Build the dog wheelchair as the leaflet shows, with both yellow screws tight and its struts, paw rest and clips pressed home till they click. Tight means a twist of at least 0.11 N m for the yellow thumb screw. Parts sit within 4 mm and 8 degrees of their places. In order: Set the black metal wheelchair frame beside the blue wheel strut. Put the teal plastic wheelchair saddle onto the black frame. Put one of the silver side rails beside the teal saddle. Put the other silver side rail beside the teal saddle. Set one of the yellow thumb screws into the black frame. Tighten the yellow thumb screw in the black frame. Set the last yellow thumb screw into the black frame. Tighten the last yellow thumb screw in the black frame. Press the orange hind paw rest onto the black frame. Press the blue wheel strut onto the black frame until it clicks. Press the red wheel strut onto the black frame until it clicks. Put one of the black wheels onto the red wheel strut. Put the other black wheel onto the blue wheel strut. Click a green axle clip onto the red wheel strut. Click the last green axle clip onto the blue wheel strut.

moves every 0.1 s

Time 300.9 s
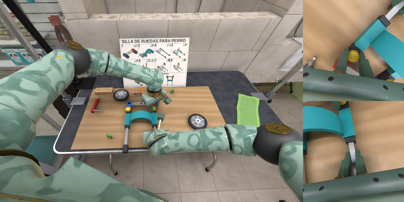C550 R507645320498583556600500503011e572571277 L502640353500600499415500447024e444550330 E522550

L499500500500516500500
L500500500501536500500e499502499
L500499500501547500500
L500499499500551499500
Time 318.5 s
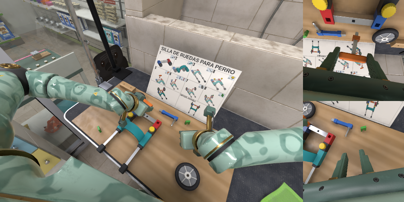C550 R537612304499582557600500502028e607549267 L492619344537574557422491562063e403558316 E522550

L497512497504491487500
L498511497503493490500
L498507498502496493500
L499503499
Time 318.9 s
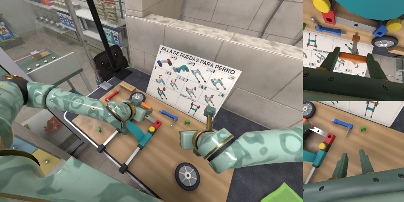C550 R537612304499582557600500502028e607549267 L491624343541566563417499555063e400565312 E522550

L500501500500500499500
L500500500
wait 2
L500501500
L501503500
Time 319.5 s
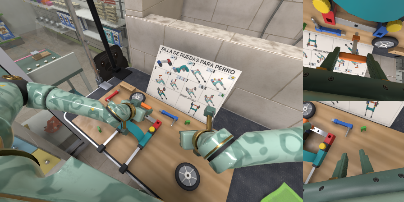C550 R537612304499582557600500502028e607549267 L491624343541566562417500555063e400565312 E522550

L501504499501501500500
L501504498
L502505498501501500500
L502505498501502500500
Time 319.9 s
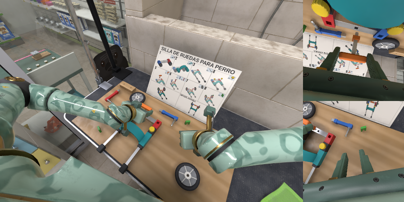C550 R537612304499582557600500502028e607549267 L492626343542566563417499556063e401566312 E522550

L502505498
L501504499
L500504500
L500505500
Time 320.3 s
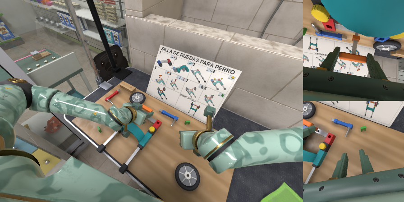C550 R537612304499582557600500502028e607549267 L492628343543565563418499557063e401567311 E522550

L500505499
L500505499
L499506500
L500505500
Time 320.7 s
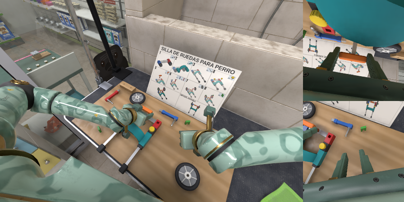C550 R537612304499582557600500502028e607549267 L492631343543565562418499558063e402569311 E522550

L500504500
L500505499
L499506499e502500502
L499508500
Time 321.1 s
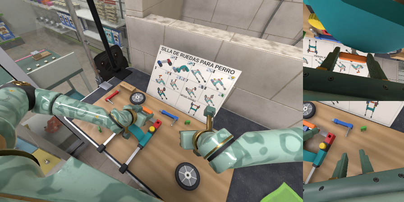C550 R537612304499582557600500502028e607549268 L492632343543564563418498557063e402569312 E522550

L500511500
L500513500
L500500501499500500500
L499500500498500501500
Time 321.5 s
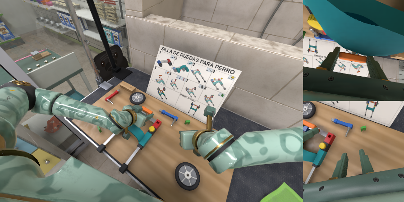C550 R537612304499582557600500502028e607549267 L492632343544564564418499558063e402569311 E522550

L500500501499500501500
L500500499
hold
hold
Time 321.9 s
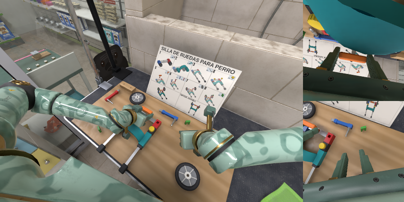C550 R537612304499582557600500502028e607549267 L492632343543564563418498558063e402569311 E522550

R498499504502500502514 L500500499499500501517
R496497509504500505500 L500499499
R492496517507500509500 L499496498
R489494524510500512500 L497490496
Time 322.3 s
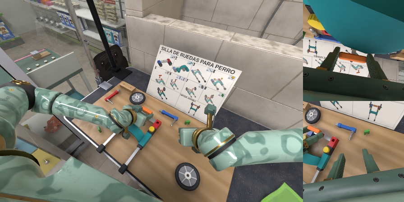C550 R535611308493579561600507502042e608551266 L492632342543565563418498558063e402569311 E522550

R488494528512498513500 L496481494
R487494530514496513500 L493476493
R487495530514494513500 L487475497
R487496529514492512500 L481475502
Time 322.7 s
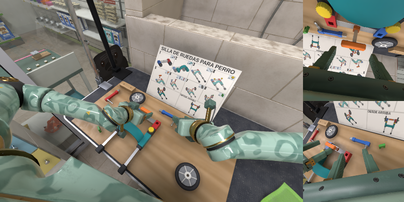C550 R530609321476563574596524510042e610558262 L489622340543565563418498558080e397564310 E522550

R487497528514489509500 L475478507
R487498526514488507500 L472482510
R488499524513486505500 L476487510
R489502521512484503500 L484491507
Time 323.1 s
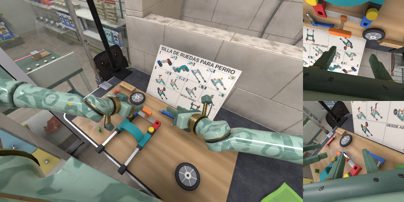C550 R525609333457545578590530532042e610563260 L478614344543565563418499557080e387555303 E522550

R491506519510483500500 L493495503
R491509517508483497500
R492511514506483494500
R494514512505483492500
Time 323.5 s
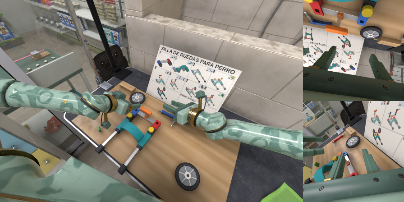C550 R521612340441538572581523554042e607564262 L476613345543565563418499557080e385553302 E522550

R497517511503483491500
R499518510501484489500 L500500500
R500521509499486487500
R502523508498487486500
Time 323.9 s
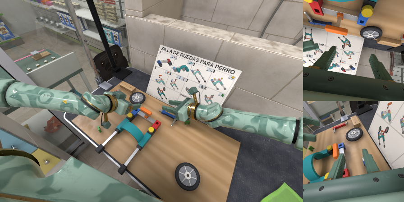C550 R520619345432545557568510573042e600559269 L476613345543565563418499557080e385553302 E522550

R504524507497488486500
R506523505497490487500
R505518504497493490500
R504512503498496493500
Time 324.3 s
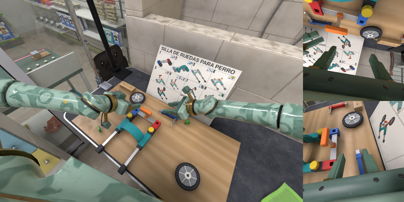C550 R522630348434561543555501584042e592555276 L476613345543565563418499557080e385553302 E522550

R502506501499498496500
hold
hold
R498504501
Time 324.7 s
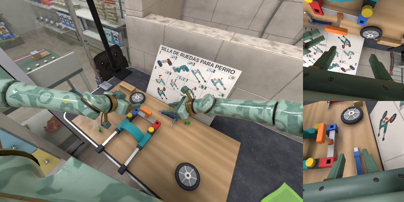C550 R522632348435564541553500585042e590554277 L476613345543565563418499557080e385553302 E522550

R496510504
R493517507499501500500
R491521509
R492519508500501500500
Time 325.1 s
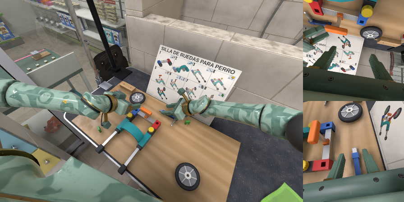C550 R519638351435564541554501584042e584561278 L476613345543565563418499557080e385553302 E522550

R495516505
R496511503
R497507501
hold
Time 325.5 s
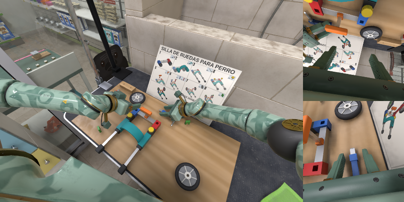C550 R518644353435564541554501584042e579567277 L476613345543565563418499557080e385553302 E522550

hold
hold
R500500500500500500460
R500500500500500500460
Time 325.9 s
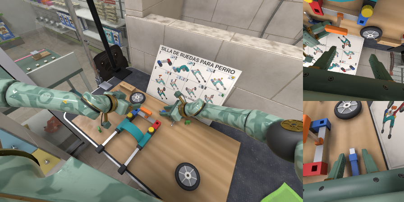C550 R518644353436564541554501584024e579567277 L476613345543565563418499557080e385553302 E522550

R500500500500500500460
hold
hold
R500499499
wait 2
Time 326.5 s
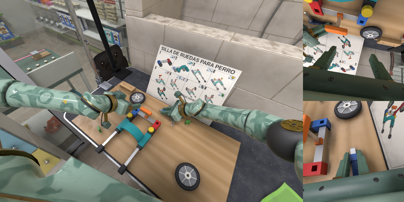C550 R518644353435564541554501584017e579567277 L476613345543565563418499557080e385553302 E522550

hold
hold
Re502505497
Re503510494
R500499500e504511494
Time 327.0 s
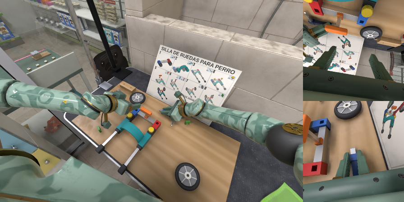C550 R518644353436565541554501584017e579569276 L476613345543565563418499557080e385553302 E522550

R499499500e503511494
Re502512493
Re502513492
Re501514492
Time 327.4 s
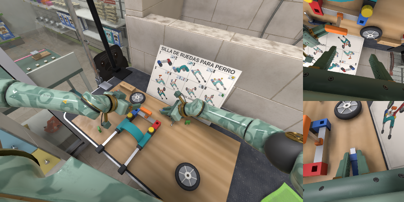C550 R518644353436565541554501584017e580574273 L476613345543565563418499557080e385553302 E522550

R500499500501500500500e500514492
Re498514491
R500499500
hold
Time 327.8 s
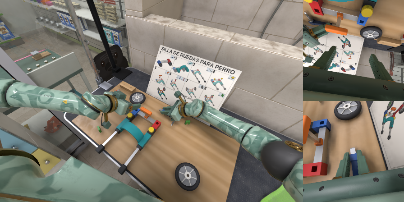C550 R518644353436564541554500584017e580579270 L476613345543565563418499557080e385553302 E522550

hold
R500494500
R500488499499501500500
R500484498497502501500
